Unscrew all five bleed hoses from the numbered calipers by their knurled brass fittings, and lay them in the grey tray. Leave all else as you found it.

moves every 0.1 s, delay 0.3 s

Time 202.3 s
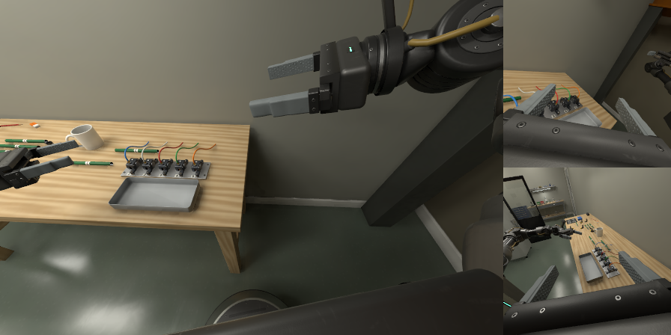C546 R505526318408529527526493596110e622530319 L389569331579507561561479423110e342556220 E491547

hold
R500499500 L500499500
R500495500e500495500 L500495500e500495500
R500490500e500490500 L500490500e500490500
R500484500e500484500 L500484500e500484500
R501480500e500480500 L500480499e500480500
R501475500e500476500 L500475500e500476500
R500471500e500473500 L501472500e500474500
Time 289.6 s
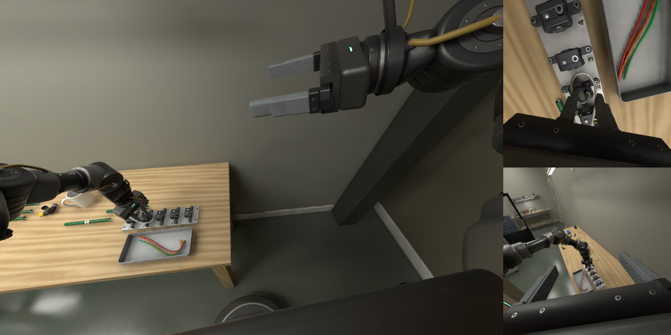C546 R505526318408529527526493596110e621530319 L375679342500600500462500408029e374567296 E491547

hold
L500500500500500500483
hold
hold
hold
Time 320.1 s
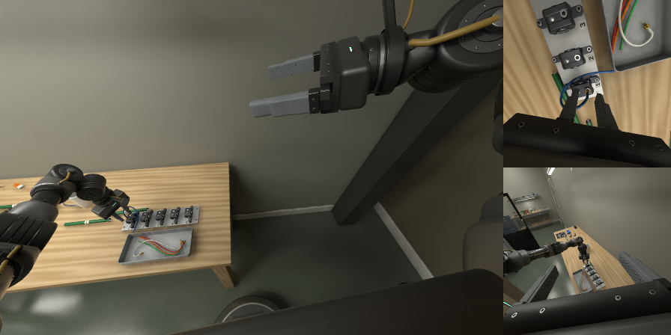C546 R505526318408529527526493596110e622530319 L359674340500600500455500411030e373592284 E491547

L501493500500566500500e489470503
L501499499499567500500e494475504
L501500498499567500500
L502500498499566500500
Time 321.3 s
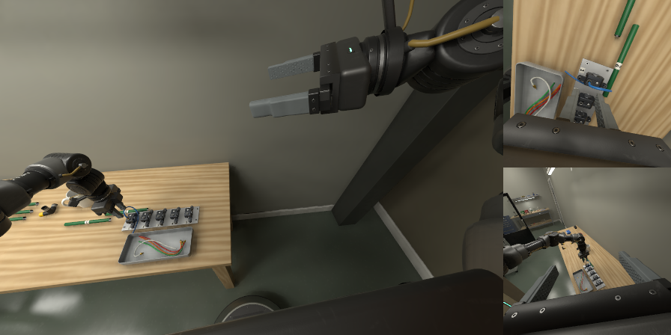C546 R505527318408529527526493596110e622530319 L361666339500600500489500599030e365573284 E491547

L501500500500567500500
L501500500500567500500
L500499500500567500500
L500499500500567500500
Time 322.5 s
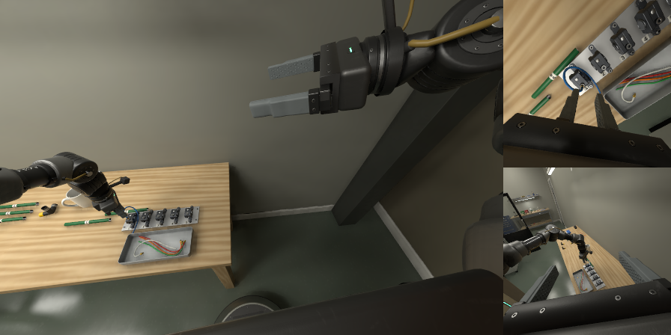C546 R505526318408529527526493596110e622530319 L362667339500600500558500418030e366561289 E491547

L492525502500535500500e514512511
L491517502500518500500e511509508
L494510502
L497504501
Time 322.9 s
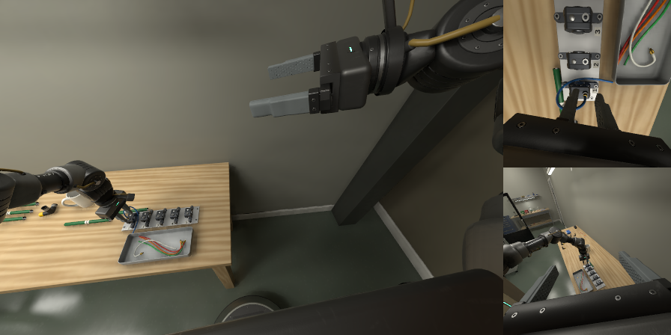C546 R505526318408529527526493596110e622530319 L361677339500600500484500401030e370566292 E491547

hold
hold
hold
L500500499500500500470
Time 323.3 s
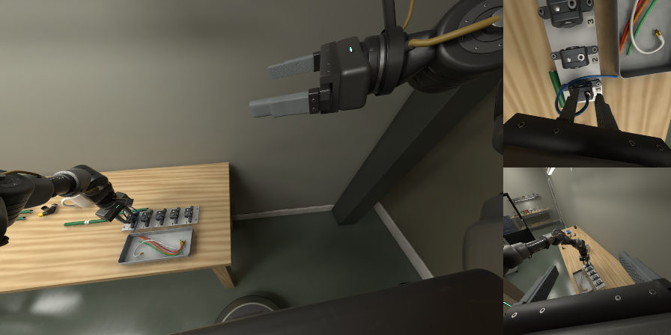C546 R505526318408529527526493596110e622530319 L359680340500600499474500403030e373569294 E491547

hold
hold
hold
hold
hold
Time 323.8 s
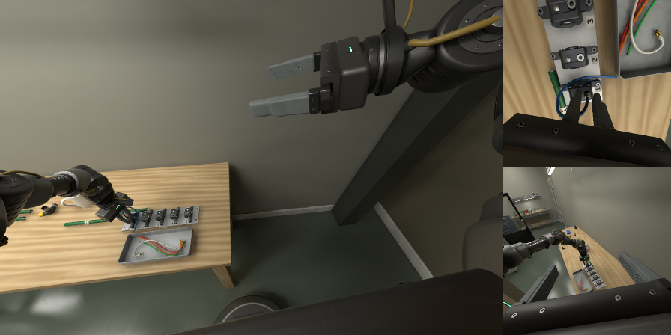C546 R505526318408529527526493596110e622530319 L359681340500600500474500403013e373569294 E491547

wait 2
L499500500500488500500
L499500500501473500500
L499500500501455500500
L499500500500442500500
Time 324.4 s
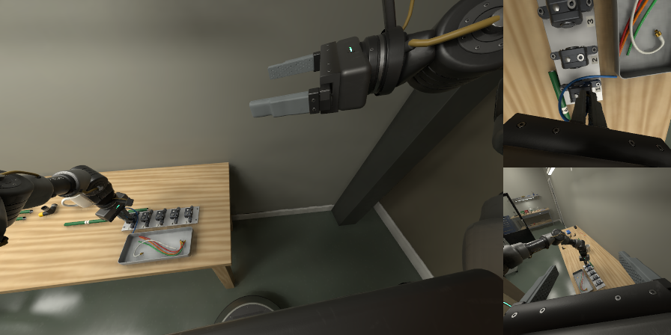C546 R505526318408529527526493596110e622530319 L359681340500600500474500403006e373569294 E491547

L499500500500434500500
L500500500500432500500
L499500500500433500500
L499500500500434500500
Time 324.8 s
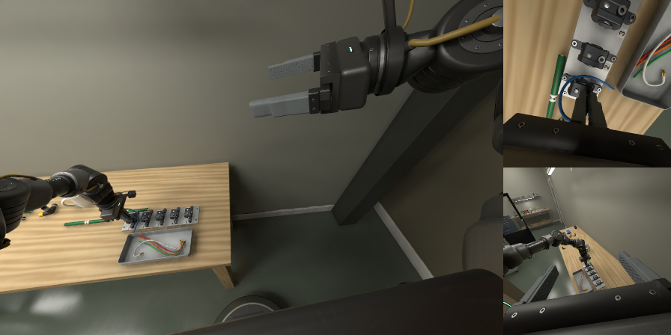C546 R505526318408529527526493596110e622530319 L359681340500600500534500406006e372572292 E491547

L499499500500434500500
L499499500500433500500
L499499500500433500500
L500499500500432500500
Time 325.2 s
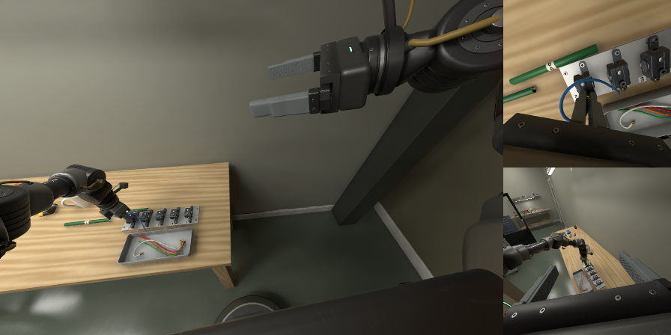C546 R505526318408529527526493596110e622530319 L359680340500600500594500467006e371576290 E491547

L500499500500433500500
L500499500500432500500
L500499500500433500500
L500499500500434500500
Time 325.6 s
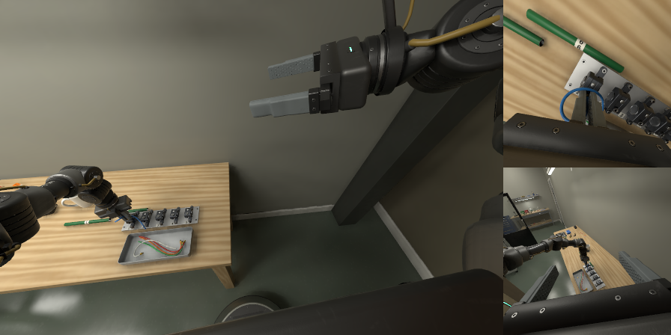C546 R505526318408529527526493596110e622530318 L359680340500600500586500552006e371580288 E491547

L500499500500433500500
L500499500500432500500
L500499500500432500500
L500499500500434500500
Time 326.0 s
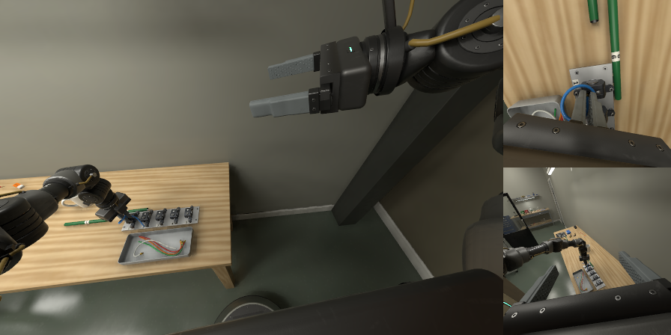C546 R505526318408529527526493596110e622530319 L359680340500600500516500599006e372584287 E491547

L500499500500433500500
L500499500500433500500
L500499500500433500500
L500499500500433500500
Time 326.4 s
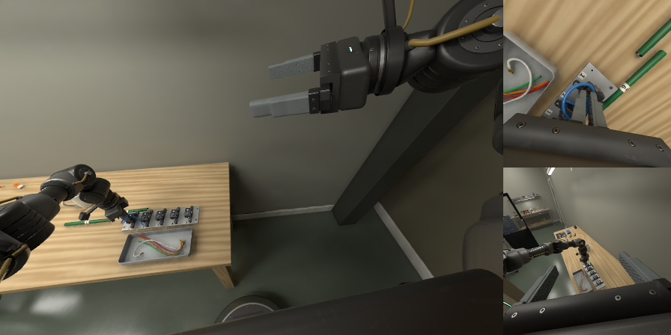C546 R505526318408529527526493596110e622530319 L359680340500600500433500574006e373588286 E491547

L500499500500433500500
L500499500500432500500
L500499500500433500500
L500499500500433500500
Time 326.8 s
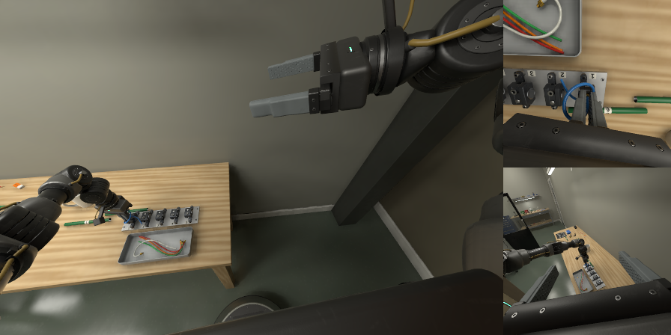C546 R505526318408529527526493596110e622530319 L359680340500600500400500496006e374590285 E491547

L500499500500433500500
L500498500500436500500
L499497500500451500500
L500496500500469500500
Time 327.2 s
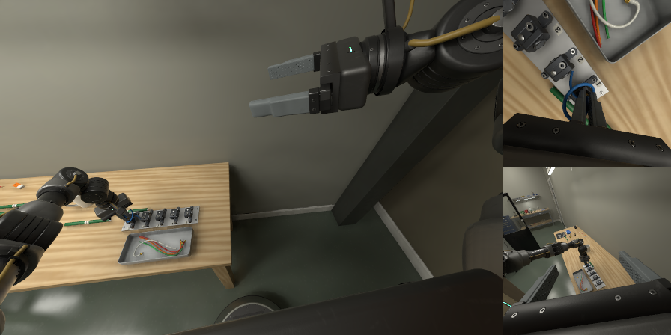C546 R505526318408529527526493596110e622530318 L359680340500600500440500420006e375593285 E491547

L500497500500486500500
hold
L500500500500499500500
hold
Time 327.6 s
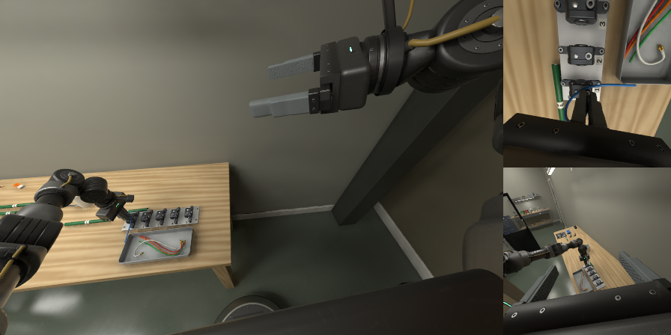C546 R505526318408529527526493596110e622530319 L359679340500600500494500400006e375595284 E491547

hold
L500498500500506500500
L500496499500513500500
L500489500500529500500e494492498
